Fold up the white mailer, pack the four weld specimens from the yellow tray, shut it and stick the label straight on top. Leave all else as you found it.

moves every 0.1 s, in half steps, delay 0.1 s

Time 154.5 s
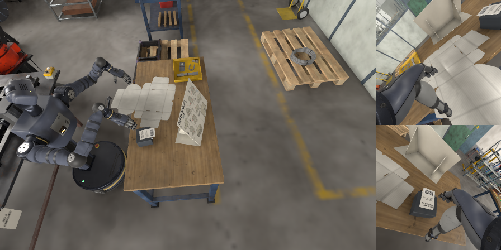C558 R379769417500600500599500489096t515488623i521606624m504606625r487607622l472604602e330741345 L349776524500600500401500511096t515512623i521394624m504394625r487393622l472396602e273785547

hold
R500496500 L500496500
R500486500e500486500 L500486500e500486500
R500472500e500472500 L500474500e500474500
R498462500e500462500 L498462500e500462500
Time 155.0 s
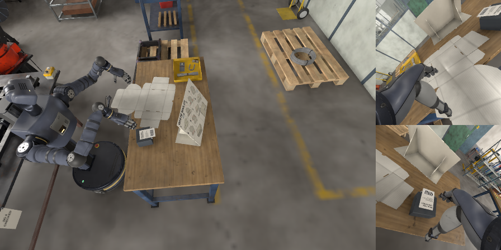C558 R379767417500600500599500489096t515488623i521606624m504606625r487607622l472604602e330740345 L349774524500600500401500511096t515512623i521394624m504394625r487393622l472396602e273784547

R498452500e500456500 L498452500e502454502
R500448500e500454502 L500448500e504450502
R500456500e500458500 L500456498e502456500
R500458500e500458500 L500458498e500458500
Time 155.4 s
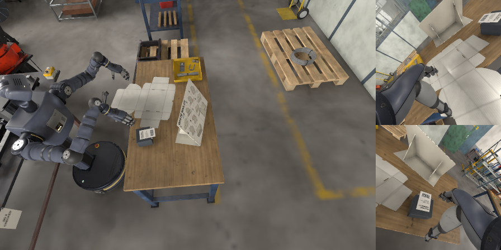C558 R379755418500600500599500489096t515488623i521606624m504606625r487607622l472604602e330728345 L349763524500600500401500511096t515512623i521394624m504394625r487393622l472396602e274772548

R500458498e500458500 L500458500e500458500
R500458500e500458500 L500458500e500458500
R500460500e500460500 L500458500e500460500
R500460500e500460500 L500460500e500460500
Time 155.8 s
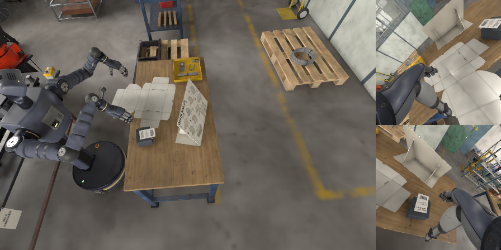C558 R379747418500600500599500489096t515488623i521606624m504606625r487607622l472604602e330721345 L349755524500600500401500511096t515512623i521394624m504394625r487393622l472396602e274765548

R500462500e500462498 L500462500e498462500
R500460500e500458500 L500460500e500460500
R498460498e500460500 L498460500e500462500
R498462498e500464498 L498462498e500464500
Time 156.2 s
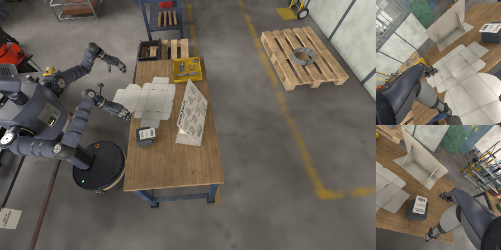C558 R379737417500600500599500489096t515488623i521606624m504606625r487607622l472604602e330710345 L349745524500600500401500511096t515512623i521394624m504394625r487393622l472396602e274754548

R500466500e500466500 L500466498e498466498
R500472500e500466498 L500472500e494470495
R500484500 L500484500e496482496
L500496500
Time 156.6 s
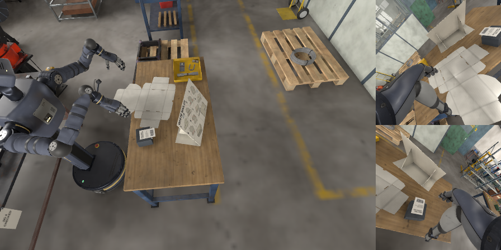C558 R379731417500600500599500489096t515488623i521606624m504606625r487607622l472604602e330703345 L349739524500600500401500511096t515512623i521394624m504394625r487393622l472396602e273747547

hold
hold
hold
hold
hold
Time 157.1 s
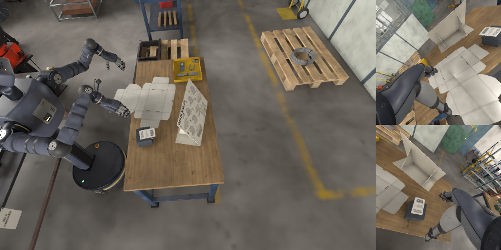C558 R379731417500600500599500489096t515488623i521606624m504606625r487607622l472604602e330703345 L349739524500600500401500511096t515512623i521394624m504394625r487393622l472396602e273748547

L502498498
R500500500 L509498495500500498500
L513498491498498496500
L517496488496498496500
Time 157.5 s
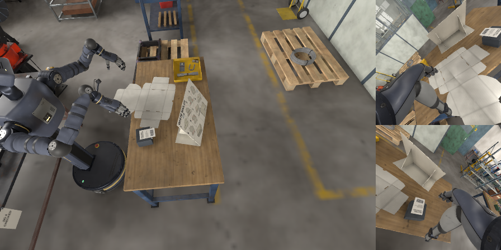C558 R379731417500600500599500489096t515488623i521606624m504606625r487607622l472604602e330703345 L350739523501600500401501511096t515512623i521394624m504394625r487393622l472396602e274747547

L522494484497498494500e514498499
L528494483497496492500e516500498
L532494477497496490500e518496498
L537492474497496490500e520494498
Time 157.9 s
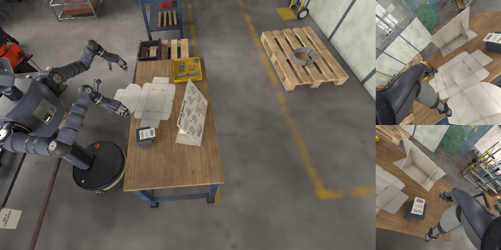C558 R379731417500600500599500489096t515488623i521606624m504606625r487607622l472604602e330703345 L357738519507600497401507508096t515512623i521394624m504394625r487393622l472396602e277746547

L539490472495496489500
L543488468495496487500
L546488464493498485500
L546486460494498483500
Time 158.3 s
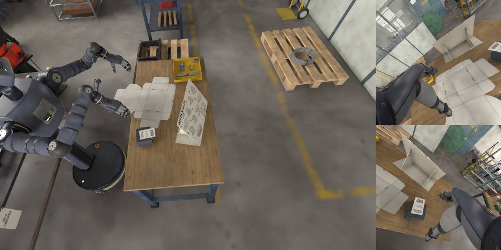C558 R379731417500600500599500489096t515488623i521606624m504606625r487607622l472604602e330703345 L365736513515599495401515505096t515512623i521394624m504394625r487393622l472396602e281744547

L546484458494496481500
L547482454492498481500e526488497
L547482450492500481500e524482498
L547480450492500481500e524478500
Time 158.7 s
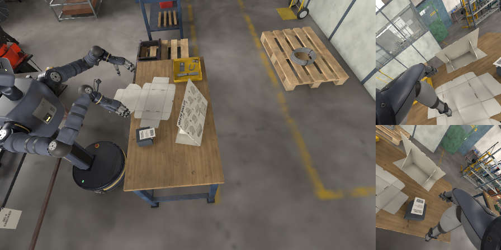C558 R379731417500600500599500489096t515488623i521606624m504606625r487607622l472604602e330703345 L377731501529595489404529502096t515512623i521394624m504394625r487393622l472396602e288740547

L545480448490500479500e524480498
L542480446490502479500e522480498
L538480445490504479500e520476500
L534480445490504481500e520470502
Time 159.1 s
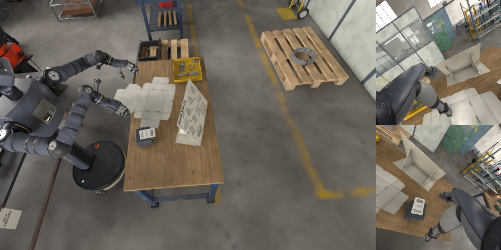C558 R379731417500600500599500489096t515488623i521606624m504606625r487607622l472604602e330703345 L387727490542589482410543501096t515512623i521394624m504394625r487393622l472396602e293735546

L532482445490506481500e518472502
L527482446488508481500e514470501
L521486448488510481500e510470503
L517488449490512483500e510468503
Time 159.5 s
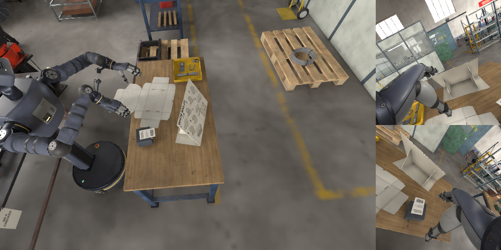C558 R379731417500600500599500489096t515488623i521606624m504606625r487607622l472604602e330703345 L393723479552582474416554501096t515512623i521394624m504394625r487393622l472396602e297730546

L513492451489514485500e510468501
L509492453489514485500e506468505
L503492454490518483500e504470502
L497486453490522483500e499468506
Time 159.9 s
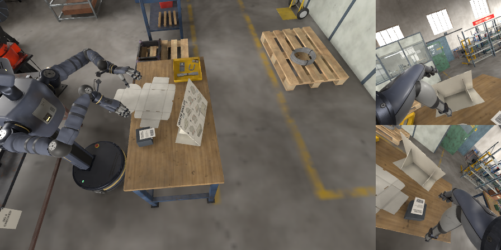C558 R379731417500600500599500489096t515488623i521606624m504606625r487607622l472604602e330703345 L396721466558571461425565507096t515512623i521394624m504394625r487393622l472396602e299722547

L491478451492526481500e502464504
L483468446494532475500e504470500
L472462439499540472500e506468499
L456462433505548470500e506464501
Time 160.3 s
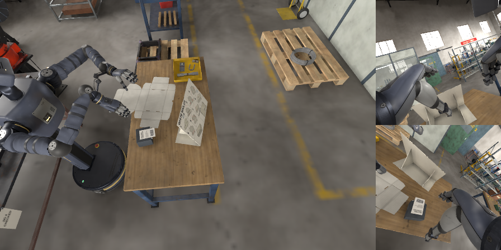C558 R379731417500600500599500489096t515488623i521606624m504606625r487607622l472604602e330703345 L392714453558559444441578521096t515512623i521394624m504394625r487393622l472396602e300715547

L444468434511554473500e506466501
L434482441517554476500e502466498
L430500453524552480500e502466498
L429520467531550487500e502470496
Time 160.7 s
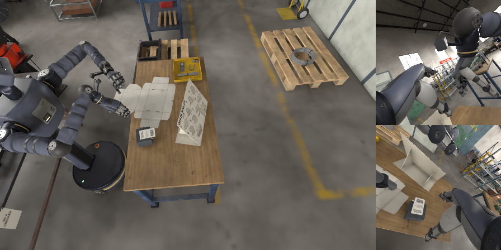C558 R379732417500600500599500489096t515488623i521606624m504606625r487607622l472604602e330703345 L378710440543557430470582549096t515512623i521394624m504394625r487393622l472396602e301707547

L434536481537546494500
L440544496540540498500
L449550511542532504500
L456552522541526508500
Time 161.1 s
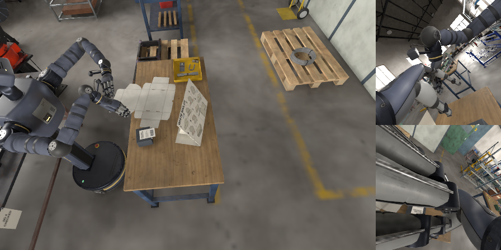C558 R379731417500600500599500489096t515488623i521606624m504606625r487607622l472604602e330703345 L364720439524576440491563577096t515512623i521394624m504394625r487393622l472396602e300700546

L465550527539518510500
L473544529535510512500
L479536530531506513500e496472496
L483530526529502513500e499470494
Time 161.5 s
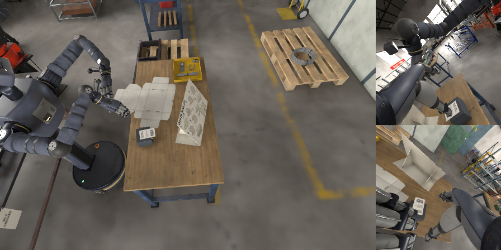C558 R379731417500600500599500489096t515488623i521606624m504606625r487607622l472604602e330703345 L357731447512591461495540592096t515512623i521394624m504394625r487393622l472396602e299695546

L485524525525498513500e496474496
L488520521519494512500e494478497
L492516519515494510500e496480496
L494512516513496507500
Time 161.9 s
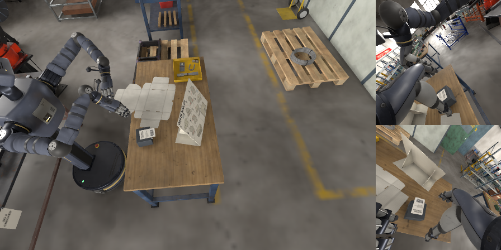C558 R379731417500600500599500489096t515488623i521606624m504606625r487607622l472604602e330703345 L354736452505597476489524596096t515512623i521394624m504394625r487393622l472396602e298690545

L495508512512496505500
L495506510508496503500
L497504506506496503500
hold
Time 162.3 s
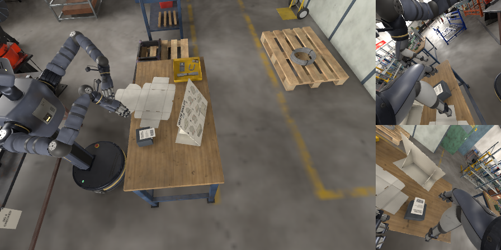C558 R379731417500600500599500489096t515488623i521606624m504606625r487607622l472604602e330703345 L353738455503598483485518597096t515512623i521394624m504394625r487393622l472396602e298688545

hold
hold
hold
R498502500504500502500
R496502502508498505500
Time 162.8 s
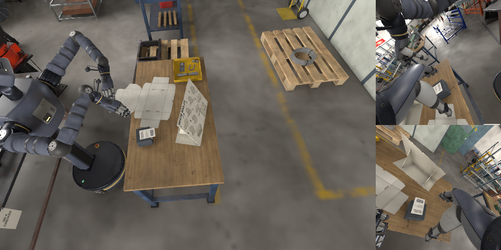C558 R379732418499600501599501489096t515488623i521606624m504606625r487607622l472604602e330703345 L353738455503599483485517597096t515512623i521394624m504394625r487393622l472396602e298688545

R496504502511498507500e497500488
R496504504515498510500
R491504505519496512500e496504481
R489504507521494514500e494502477
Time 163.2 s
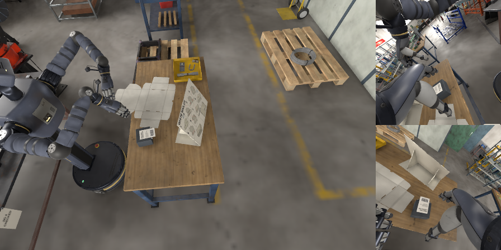C558 R377732419492599512599509492096t515488623i521606624m504606625r487607622l472604602e329704342 L353738455503599483485517597096t515512623i521394624m504394625r487393622l472396602e298688545

R485502507525496515500e493508471
R481500508528496517500e493508471
R477502512530496519500e491508469
R475500514534498521500e491504471
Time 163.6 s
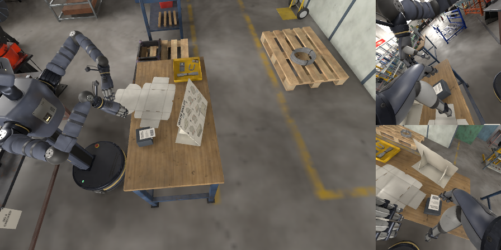C558 R373733422479593531597522499096t515488623i521606624m504606625r487607622l472604602e328706335 L353738455503599483485517597096t515512623i521394624m504394625r487393622l472396602e298688545

R470496515536498526500e487498467
R464494517535498528500e485498464
R460490516535502530500e487500469
R460486516537504534500e487498471
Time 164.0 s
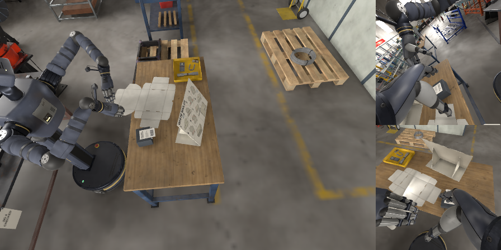C558 R365731427462575554591541508096t515488623i521606624m504606625r487607622l472604602e325705328 L353738455503598483485517597096t515512623i521394624m504394625r487393622l472396602e298688545

R460484516539506536500e483496466
R462478514540510538500e481496464
R467470511542514542500e481496466
R473466505544518547500e478496462
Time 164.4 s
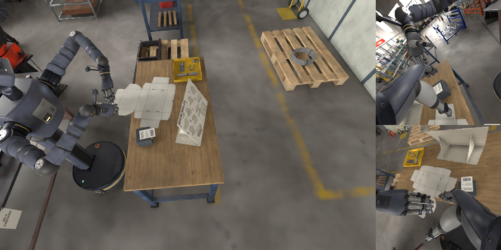C558 R357726431450547573579559516096t515488623i521606624m504606625r487607622l472604602e322705323 L353738455503598483485517597096t515512623i521394624m504394625r487393622l472396602e298688545

R486460499543522549500e476494461
R499454494543528551500e476496463
R511450489543532555500e475496465
R524446482545536557500e475494467
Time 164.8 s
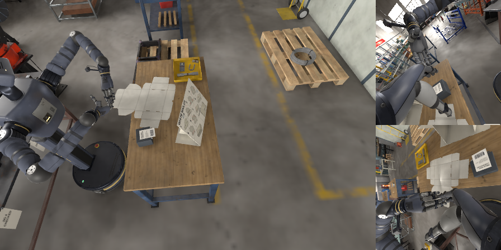C558 R356713431460495592553580528096t515488623i521606624m504606625r487607622l472604602e316703313 L353738455503599483485517597096t515512623i521394624m504394625r487393622l472396602e298688545

R537446474546540559500e473494467
R546446464546542561500e475492471
R554446459544542563500e477496474
R559448456544542565500e478492478
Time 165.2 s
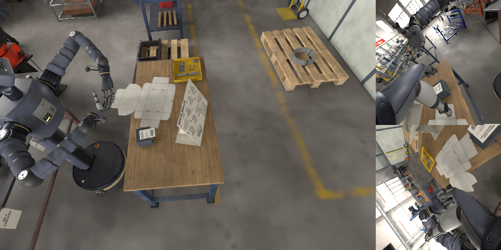C558 R367699423503453588526586545096t515488623i521606624m504606625r487607622l472604602e310702306 L353738455503598483485517597096t515512623i521394624m504394625r487393622l472396602e298688545

R561454452546542567500e480492480
R559460450545542569500e483494484
R553468449545540569500e485494486
R545478448543536571500
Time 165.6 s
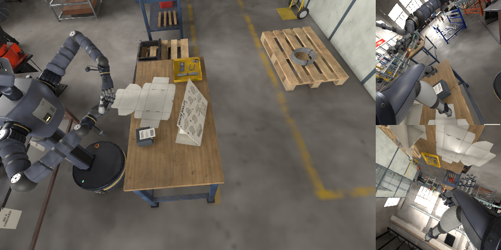C558 R381690413550441564504575566096t515488623i521606624m504606625r487607622l472604602e307700303 L353738455503599483485517597096t515512623i521394624m504394625r487393622l472396602e298688545

R537490449541534570500
R529506451541532572500e487490491
R519520452539530572500e487492491
R509534451535528572500e483496486
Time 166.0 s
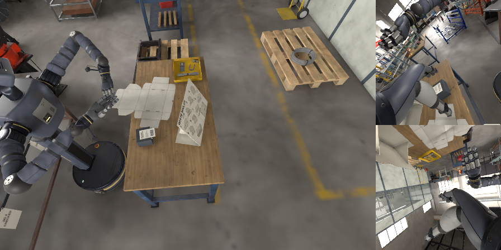C558 R390692399592471526488544589096t515488623i521606624m504606625r487607622l472604602e303697300 L353738455503599483485517597096t515512623i521394624m504394625r487393622l472396602e298688545

R497544447531528571500e481496486
R487554444529528571500e476496481
R478562443527526571500e474502479
R470568443523526569500
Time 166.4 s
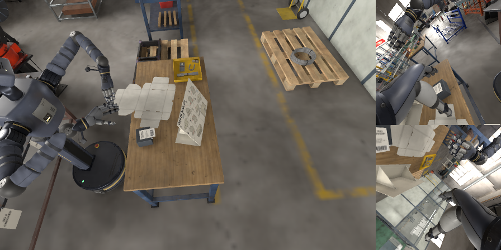C558 R388706386598520505492516598096t515488623i521606624m504606625r487607622l472604602e297697296 L353738455503599483485517597096t515512623i521394624m504394625r487393622l472396602e298688545

R462568442521524566500
R453566445522524564500
R447562448522522560500
R442556452520520558500
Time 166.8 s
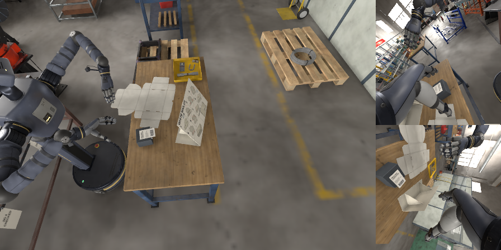C558 R379720375580559496504500600096t515488623i521606624m504606625r487607622l472604602e292698292 L353738455503599483485517597096t515512623i521394624m504394625r487393622l472396602e298688545

R440550458519518556500
R439544464519516552500e462504480
R441536470520514546500
R442526474518512542500
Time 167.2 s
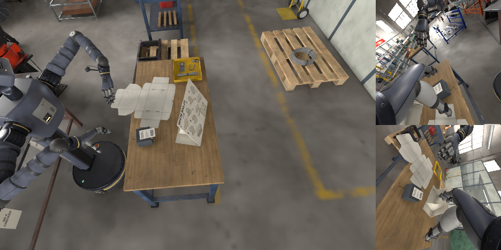C558 R363733365546589500521488597096t515488623i521606624m504606625r487607622l472604602e281701286 L353738455503599483485517597096t515512623i521394624m504394625r487393622l472396602e298688545

R446522479516508540500
R449516483515508536500
R455512487513506531500
R461508490511504527500
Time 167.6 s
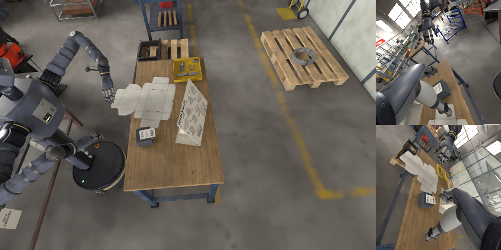C558 R352737362524597508530485594096t515488623i521606624m504606625r487607622l472604602e276703284 L353738455503599483485517597096t515512623i521394624m504394625r487393622l472396602e298688545

R467504493510504521500
R475502493508504517500e484494496
R480502496505502513500e488494497
R486500497503502508500
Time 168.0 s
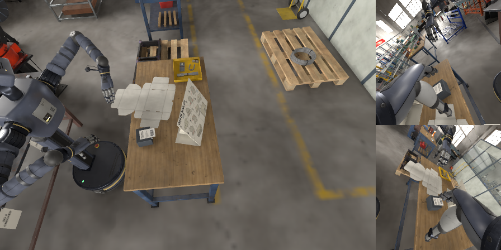C558 R344738360509598515535483592096t515488623i521606624m504606625r487607622l472604602e271704283 L353738455503599483485517597096t515512623i521394624m504394625r487393622l472396602e298688545

L500500502
R498500500502500502500
hold
hold
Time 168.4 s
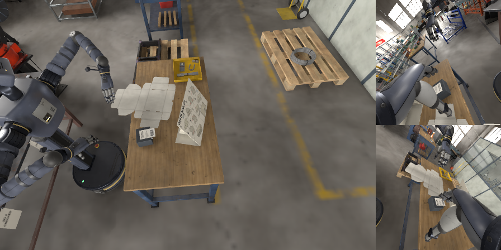C558 R343738360506598517536482592096t515488623i521606624m504606625r487607622l472604602e271704283 L353738455503599483485517597096t515512623i521394624m504394625r487393622l472396602e298688545

hold
Re504512500
Re506520501
Re508528501
Re510532503
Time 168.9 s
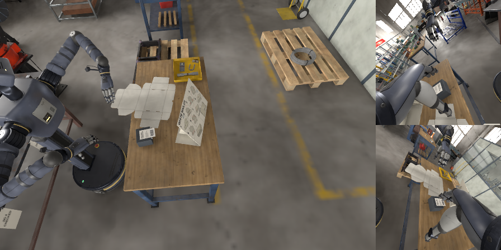C558 R343738360506598517536482592096t515488623i521606624m504606625r487607622l472604602e271708282 L353738455503599483485517597096t515512623i521394624m504394625r487393622l472396602e298688545

Re510532503
Re512536503
Re512538505
Re512540505
Re514544505
Re514546505
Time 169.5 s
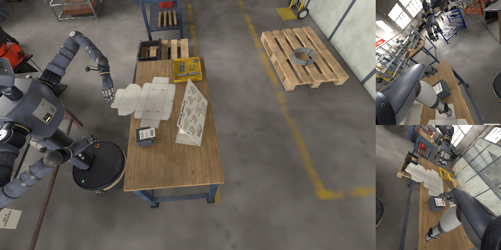C558 R343738360506598517536482592096t515488623i521606624m504606625r487607622l472604602e272709282 L353738455503599483485517597096t515512623i521394624m504394625r487393622l472396602e297688545

Re514548505
Re529606515 Le500498500
Re552680539
Re550680547
Re539664552
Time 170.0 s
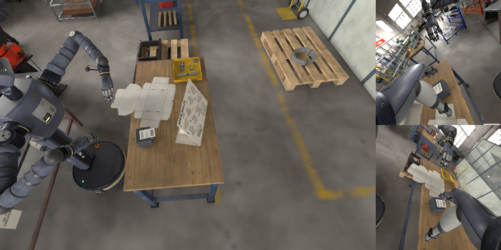C558 R342737363506599515532484593096t515488623i521606624m504606625r487607622l472604602e276717284 L353738455503599483485517597096t515512623i521394624m504394625r487393622l472396602e297688545

Re533638556
Re533604556
Re535570552
Re539556554
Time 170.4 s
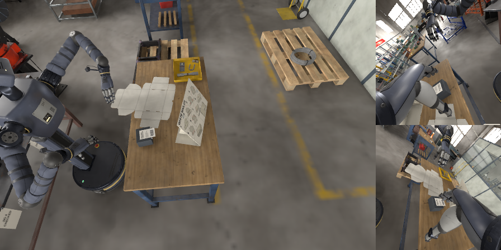C558 R343738360506598517536482591096t515488623i521606624m504606625r487607622l472604602e285747297 L353738455503599483485517597096t515512623i521394624m504394625r487393622l472396602e297688545

Re537548554
L500500500
Re509506513
R498498500498500500500
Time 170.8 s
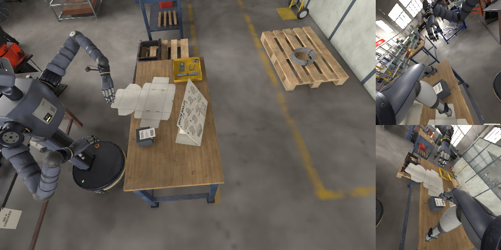C558 R343738360506598517536482592096t515488623i521606624m504606625r487607622l472604602e289754304 L353738455503599483485517597096t515512623i521394624m504394625r487393622l472396602e297688545

hold
R500500500
B500500499
B501500495
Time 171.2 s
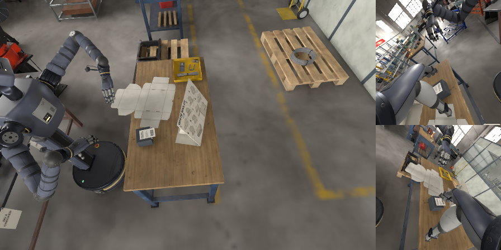C558 R343738360506598516536483592096t515488623i521606624m504606625r487607622l472604602e290754304 L353738455503599483485517597096t515512623i521394624m504394625r487393622l472396602e298688545

B503500487
B506500479
L502500496 B508500472
B509500465
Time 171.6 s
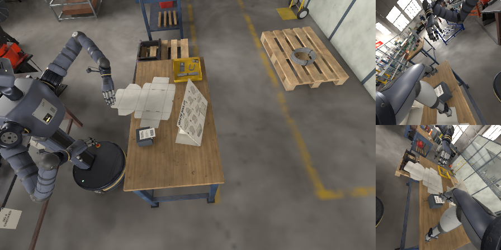C558 R341738356507598516540483590096t515488623i521606624m504606625r487607622l472604602e287754302 L356738450502598483489517598096t515512623i521394624m504394625r487393622l472396602e303688542

B510500458
R498500498 B512499451
B514499445
B516499441
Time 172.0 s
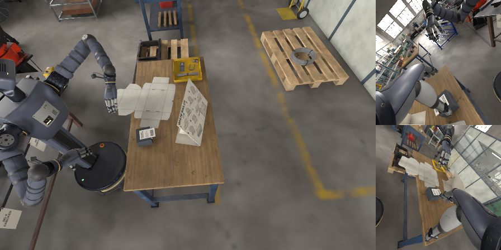C558 R335738339510598514554483582096t515488623i521606624m504606625r487607622l472604602e272754295 L365738429499598483505517598096t515512623i521394624m504394625r487393622l472396602e329688528

B517499437
L500500498500502500500 B518499431
R498500500 L498500498 B518499427
L498500498500500500500 B519499424
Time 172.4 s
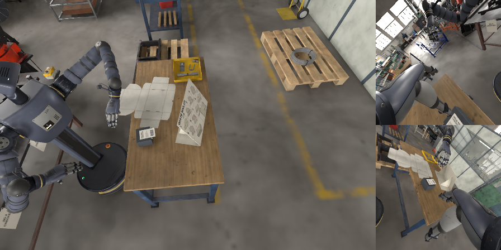C558 R324738319512598512570483569096t515488623i521606624m504606625r487607622l472604602e253754289 L372738401496598483526517595096t515512623i521394624m504394625r487393622l472396602e357688505

B520498421
B521498419
B521498419
R498500500 B521498419
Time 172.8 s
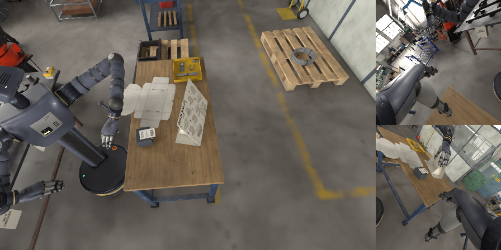C558 R306738298515598509585483550096t515488623i521606624m504606625r487607622l472604602e229754287 L372738366491598485548517586096t515512623i521394624m504394625r487393622l472396602e384688471

B521498418
B521498419
B521498421
B520498423
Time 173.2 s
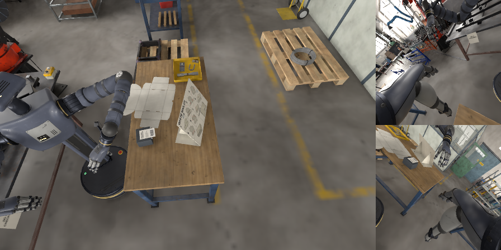C558 R282738283517598505595483527096t515488623i521606624m504606625r487607622l472604602e205754291 L364738332488598488568517571096t515512623i521394624m504394625r487393622l472396602e401688431

B519498426
B518498429
B518499434
B516499438
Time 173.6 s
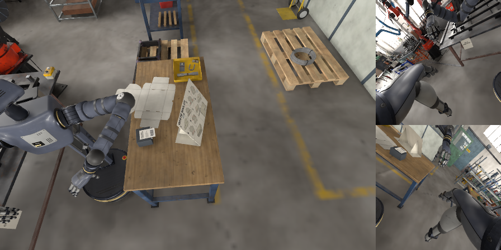C558 R261738276517598501598483508096t515488623i521606624m504606625r487607622l472604602e190754298 L351738308486598490581517556096t515512623i521394624m504394625r487393622l472396602e407688402

B515499442
B513499447
B512499455
R502498500 B510499461
